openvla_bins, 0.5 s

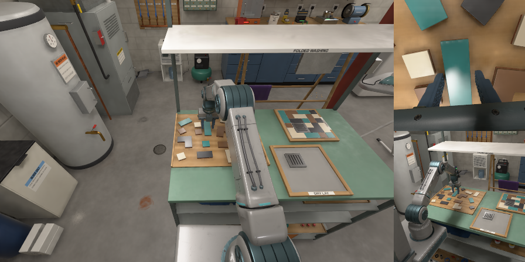R 63 -27 981, 0 69 72, 100 -2 3, 48. Base. Camera 717, 0 -69 -72

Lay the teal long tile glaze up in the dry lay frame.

128 128 128 129 128 128 8 128 128 128
